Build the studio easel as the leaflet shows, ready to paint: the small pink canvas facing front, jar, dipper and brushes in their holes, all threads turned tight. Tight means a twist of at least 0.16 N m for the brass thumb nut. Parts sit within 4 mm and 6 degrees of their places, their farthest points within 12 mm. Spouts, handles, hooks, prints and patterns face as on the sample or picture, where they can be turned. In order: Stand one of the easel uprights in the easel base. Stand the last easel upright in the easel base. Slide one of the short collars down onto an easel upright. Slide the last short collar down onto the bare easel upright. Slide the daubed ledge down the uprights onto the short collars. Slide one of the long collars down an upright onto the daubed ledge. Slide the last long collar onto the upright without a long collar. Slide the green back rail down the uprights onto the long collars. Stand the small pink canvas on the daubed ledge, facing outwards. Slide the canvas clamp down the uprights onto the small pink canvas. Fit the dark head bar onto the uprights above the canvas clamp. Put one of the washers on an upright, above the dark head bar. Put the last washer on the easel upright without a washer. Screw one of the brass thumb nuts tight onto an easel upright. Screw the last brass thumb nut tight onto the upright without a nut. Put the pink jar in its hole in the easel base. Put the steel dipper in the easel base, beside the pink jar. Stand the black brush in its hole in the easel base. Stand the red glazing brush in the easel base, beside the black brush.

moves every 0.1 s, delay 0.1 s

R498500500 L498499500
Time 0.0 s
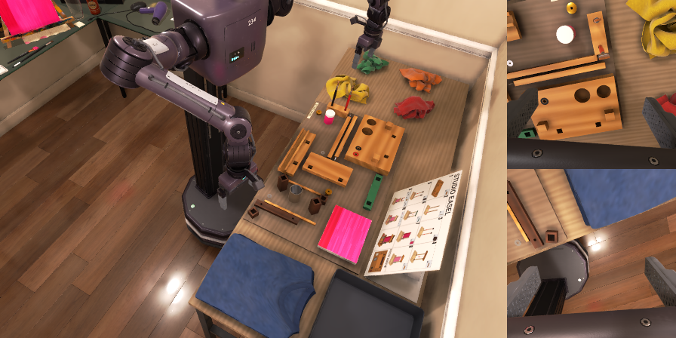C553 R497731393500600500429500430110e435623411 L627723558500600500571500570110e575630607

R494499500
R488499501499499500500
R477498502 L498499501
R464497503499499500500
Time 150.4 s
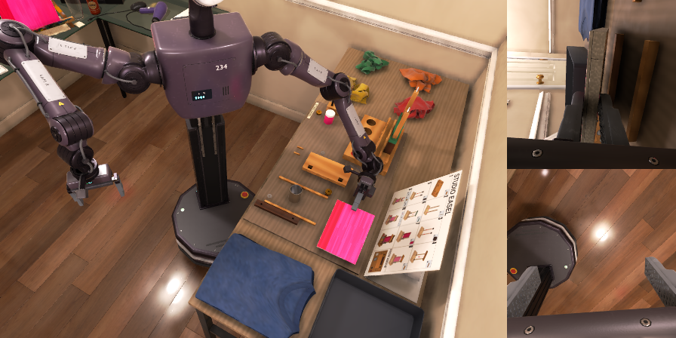C553 R393734392500600500404500471110e352636448 L606786414452521415510598518015e587711506

L491458535509513494500
L494459542511516492500
L499461547511519490500
L506465552512521487500
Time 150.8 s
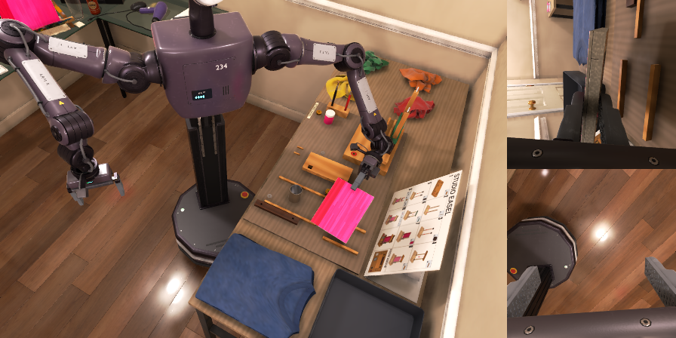C553 R393734392500600500404500471110e352636448 L604769429441536428524593527015e596684516

L514467555512522484500e501437491
L519469554511524481500e497440482
L523471553510524479500
L527474553509524477497
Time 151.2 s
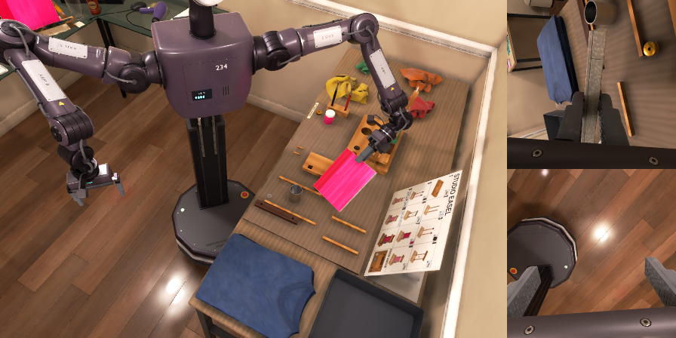C553 R393734392500600500404500471110e352636448 L611755451434563458555578529015e597655511

L531476553507524476500
L533477553505524475500
L534478553503523474500
L534480553501522473500e481470481
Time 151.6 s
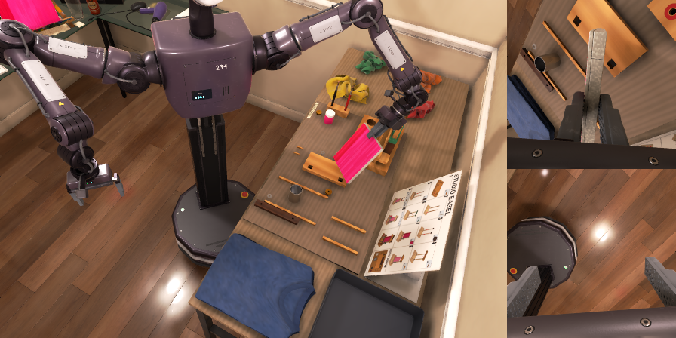C553 R393734392500600500404500471110e352636448 L625745473453587487587549509014e590633499

L534482554500522473500e483476487
L532486555499522474500
L530491554498521475500
L527496551498520478500
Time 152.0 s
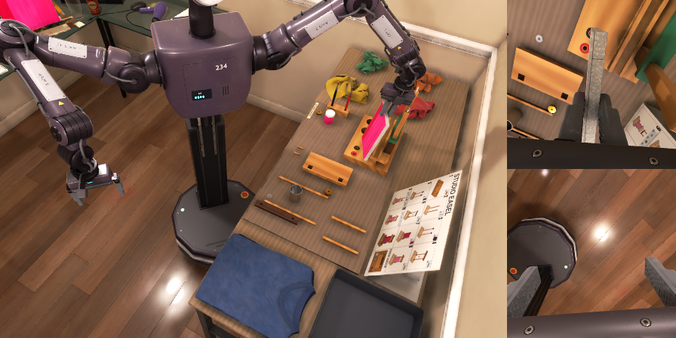C553 R393734392500600500404500471110e352636448 L641738496489599495597510477014e582622495

L524499544498517481500
L517502531498512487500
L511502519499507492500
L505500508500503496500
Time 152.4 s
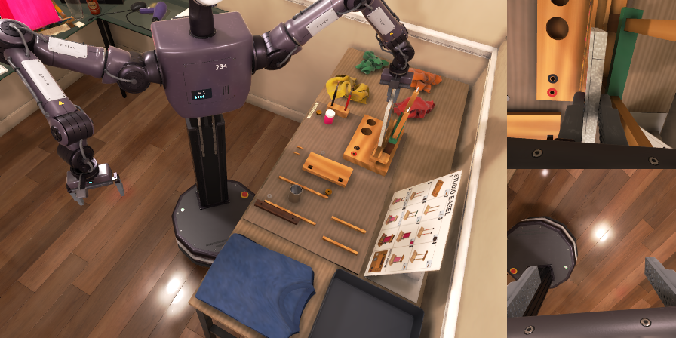C553 R393734392500600500404500471110e352636447 L652738514515598490587482453014e582622501

L500499502
hold
hold
hold
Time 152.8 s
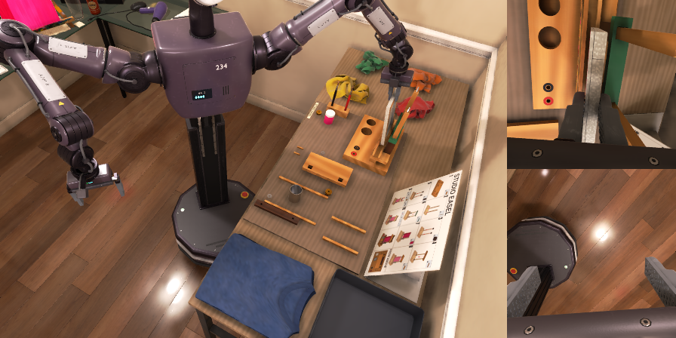C553 R393734392500600500404500471110e352636447 L654738516518598489585479451014e582623502

hold
hold
L498499501
hold
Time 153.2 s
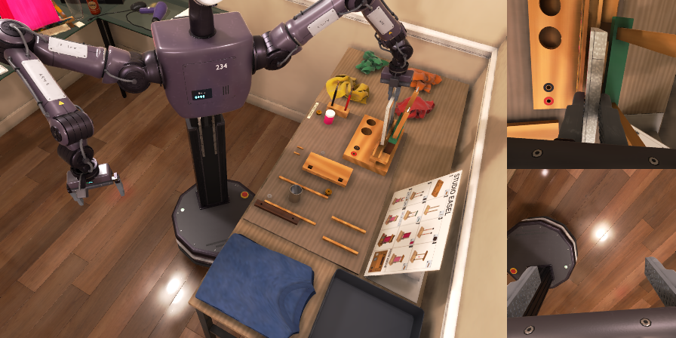C553 R393734392500600500404500471110e352636447 L654738517518598489585479451014e582623502

L499499501
hold
hold
L499502500500501500500
L499504499
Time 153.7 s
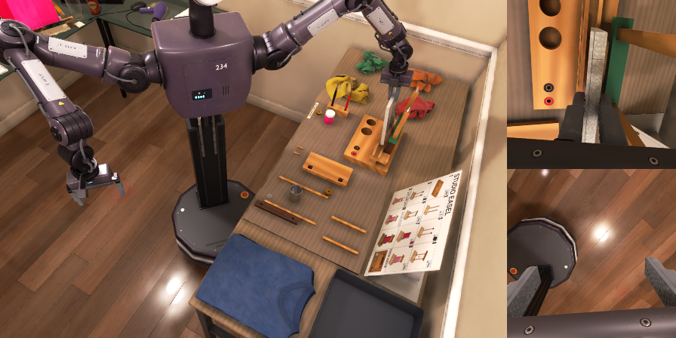C553 R393734392500600500404500471110e352636447 L654738517518598489585479451014e582623503

L499506499501500500500e504505494
L499507499501500501500
L501506498502500503500
L505503497502500504500
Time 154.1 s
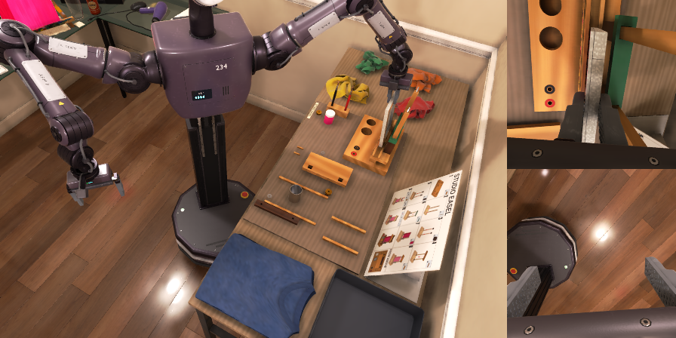C553 R393734392500600500404500471110e352637448 L654742516516598491585481450014e584625501

L507501497503500506500
L508500495503500506500
L509499495503500506500
L509499495503500506500
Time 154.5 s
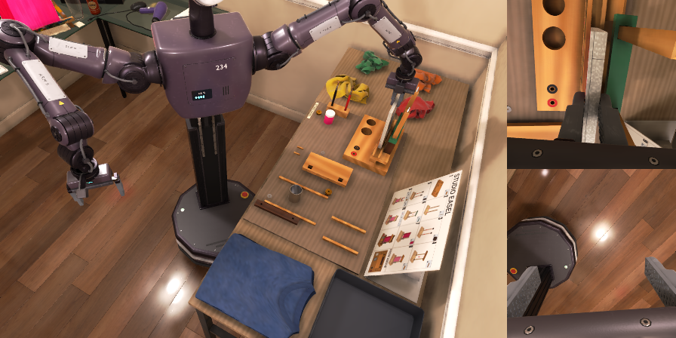C553 R393734392500600500404500471110e352637448 L658742513508600496586491449014e587629500

L507500497503500505500
L506500497502500503500
L503500498501500502500
L500501500
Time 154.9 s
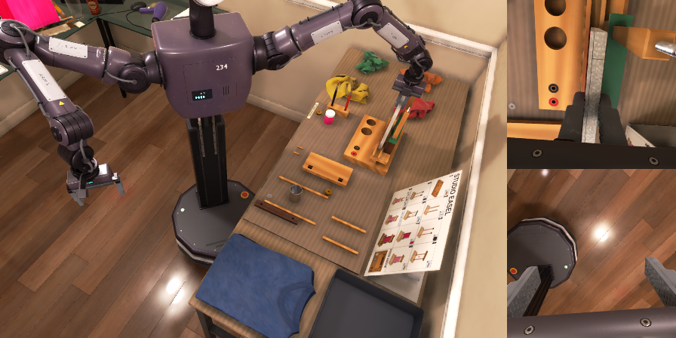C553 R393734392500600500404500471110e352637448 L662743511501600500586499449014e590634498

hold
L498501501500500500500
hold
hold
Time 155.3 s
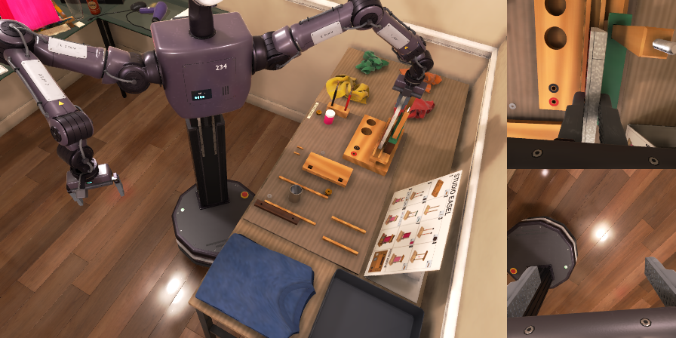C553 R393734392500600500404500471110e352637448 L662743511501600500586500449014e590635498

L499501501500500500510
hold
hold
L499500502
hold
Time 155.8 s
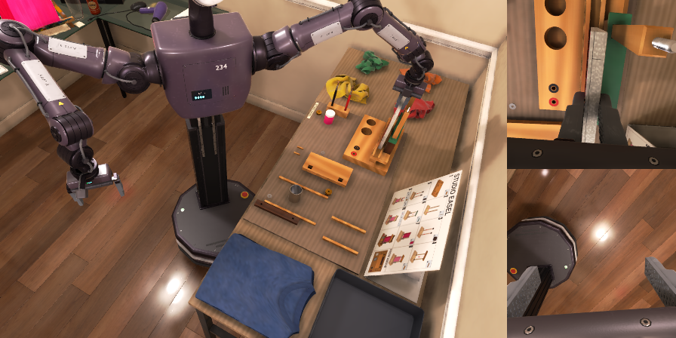C553 R393734392500600500404500471110e352637448 L662743511501600501586500449018e590635498

L499499501
hold
hold
hold
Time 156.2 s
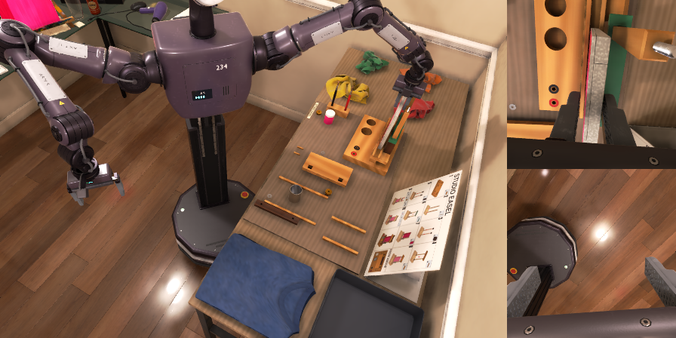C553 R393734392500600500404500471110e352637448 L662744511500600500586500449024e590635498

hold
L499499500
hold
hold
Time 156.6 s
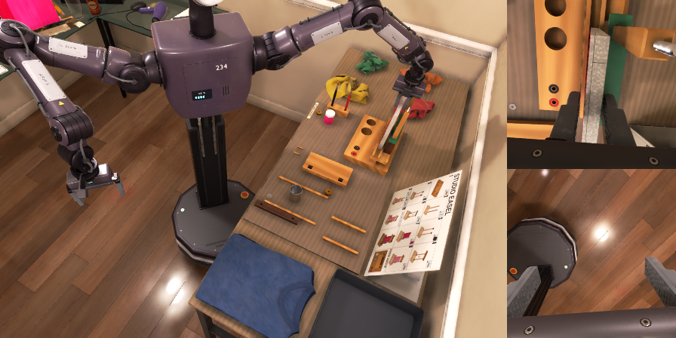C553 R393734392500600500404500471110e352637448 L662744511500600500586500449024e590635498

hold
hold
hold
hold
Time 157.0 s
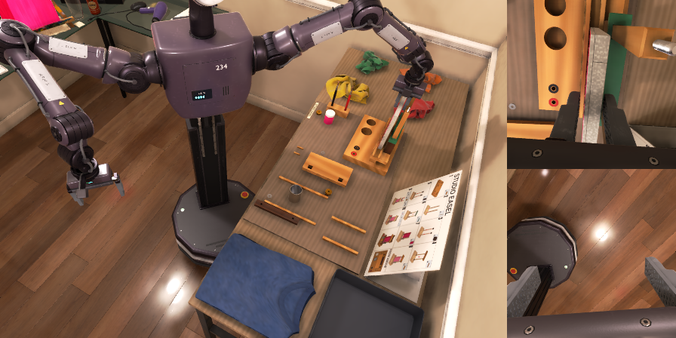C553 R393734392500600500404500471110e352637448 L662744511500600500586500449024e590635498

hold
hold
L499498501500500500497
L498498501500500500496
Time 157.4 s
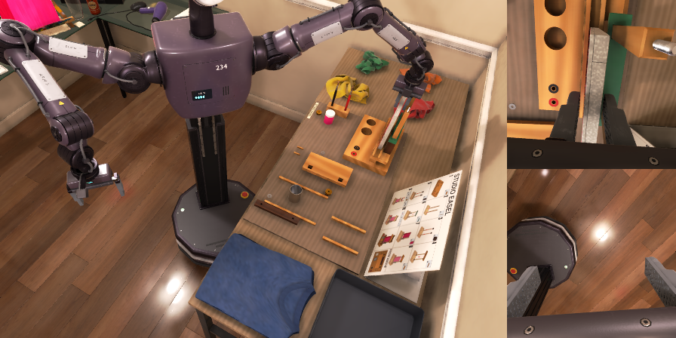C553 R393734392500600500404500471110e352637448 L662744511500600500586500449024e590635498

L498499500
L499499500500500500497
hold
L499499501500500500497
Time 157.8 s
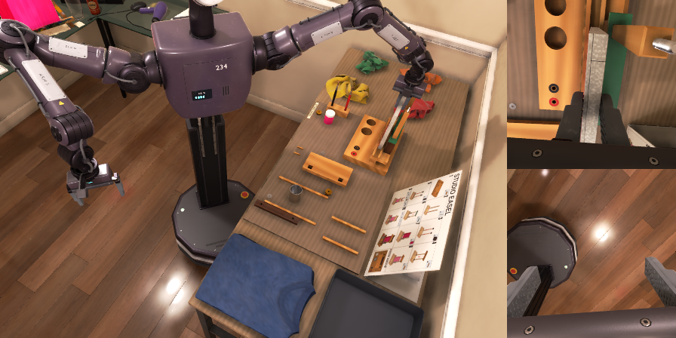C553 R393734392500600500404500471110e352637448 L662743511500600501586500449017e590635498

hold
hold
L498499501500500500497
hold
hold
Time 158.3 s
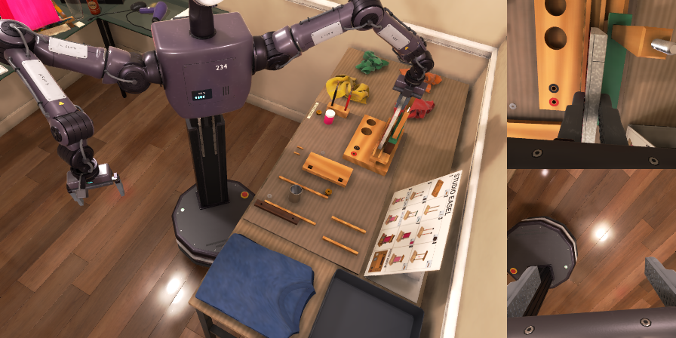C553 R393734392500600500404500471110e352637448 L662743511500600501586500449014e590635498

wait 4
L499498501
L499498502
L500498503
L500499502
L499500501500500500510
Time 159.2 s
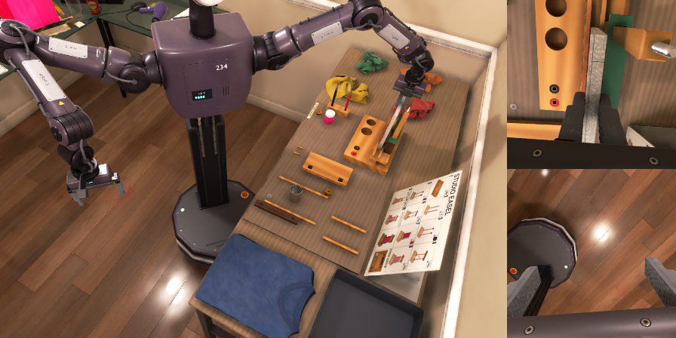C553 R393734392500600500404500471110e352637448 L662743512500600501586500449014e591635498

hold
hold
hold
hold
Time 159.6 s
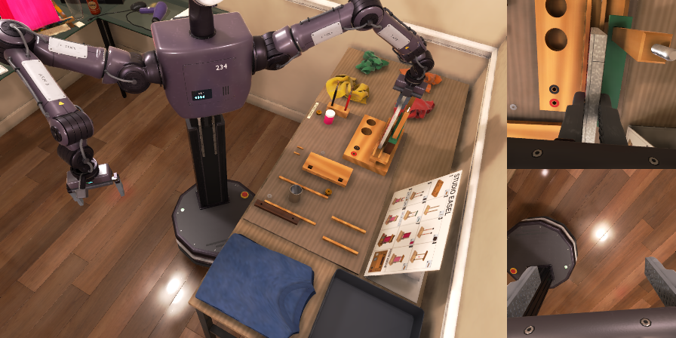C553 R393734392500600500404500471110e352637448 L662743512500600501586500449015e591635498

hold
hold
hold
hold
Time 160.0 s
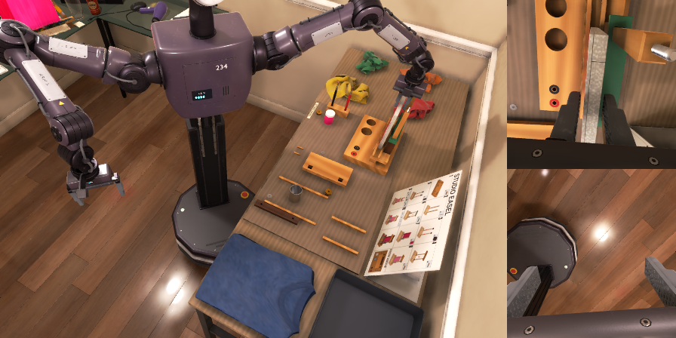C553 R393734392500600500404500471110e352637448 L662744512500600501586501449024e591635498

hold
L498493501
L496487501500500499540
L488481501499501499540
